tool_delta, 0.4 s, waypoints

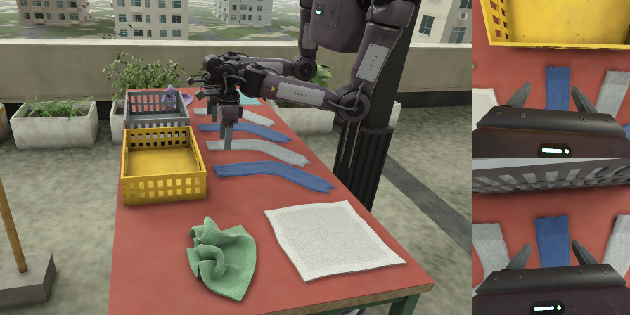R -73 532 1375, 0 100 0, -27 0 96, 83. L -10 470 1007, -2 100 -8, -18 7 98, 83. Base. Camera 1391, 2 47 88, 100 -5 0

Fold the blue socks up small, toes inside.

R502503502500500500497 L447553502500506522497
